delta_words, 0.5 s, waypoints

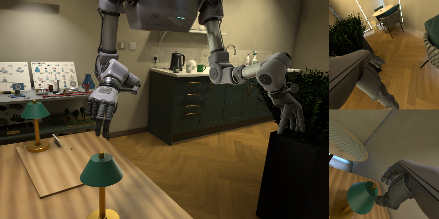R -159 264 671, -11 93 -36, 9 -35 -93, 41, tips 15 20 125, 23 75 126, 5 76 126, -12 42 62, -27 37 57. L 464 287 843, 5 98 -18, -86 -5 -51, 96, tips 15 12 123, 26 -105 124, 5 -106 125, -16 -106 122, -40 -102 103. Base. Camera 1303, 1 27 96, 100 -5 0

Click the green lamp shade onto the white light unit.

R left 5 up 9 away 58 tipnear 16 ccw 12 tipright 1 open 29t500484500i501513500m500513500r500499504l500500502 L left 1 tipaway 0 B500500500
